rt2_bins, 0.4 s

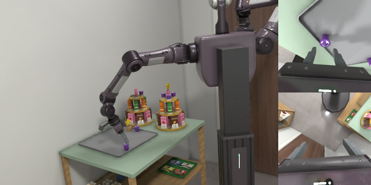R 375 -237 522, 0 0 -100, 0 100 0, 110. L 54 593 73, 9 -40 -91, 98 22 0, 50. Base. Camera -1534 467 730, 97 1 -23, -1 -99 -10

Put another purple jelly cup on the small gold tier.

0 128 128 128 128 128 128 0 128 128 119 128 128 128 139 128 128 128
